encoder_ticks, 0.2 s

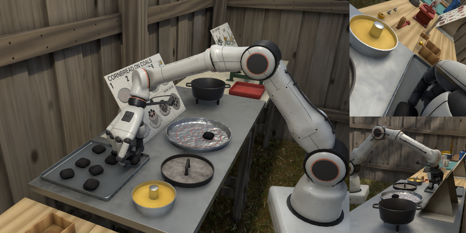R joints 20 33 80 15 85 -130, 671 -82 18, 1 0 -100, 33 94 0, 21, tips 24 36 155, 24 95 156, 9 61 92, -14 58 82, -31 58 74. Torso joints 339. Base. Camera 436 864 638, 8 -91 -42, -99 -10 2
2278,2427,2953,2215,3017,570,21,24,36,155,24,95,156,9,61,92,-14,58,82,-31,58,74,339,0,0,2048

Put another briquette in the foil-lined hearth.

2278,2417,2940,2203,3043,576,6,24,40,154,25,90,155,9,63,90,-15,60,80,-30,59,73,339,0,0,2048
